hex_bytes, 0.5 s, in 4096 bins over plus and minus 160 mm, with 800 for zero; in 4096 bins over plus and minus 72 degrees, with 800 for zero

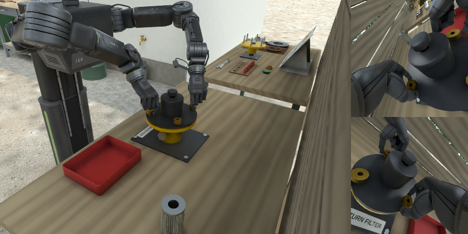R -75 435 773, 0 100 2, 77 1 -64, 18, tips 13 18 104, 13 60 105, 6 36 57, -8 34 50, -18 34 45. L 81 434 812, 1 100 2, -4 -2 100, 18, tips 12 -18 104, 13 -60 105, 5 -36 57, -8 -34 50, -18 -33 46. Base. Camera 572, 2 51 86, 100 -4 0

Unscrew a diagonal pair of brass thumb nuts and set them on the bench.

80580B8007F57FABEDD6D7FE82E8007F37C98008008068178017F383580B7F28357F98037FB80E7FCBF4DCB8137CF8007F083C8008008018357F58018437FC801832800800800
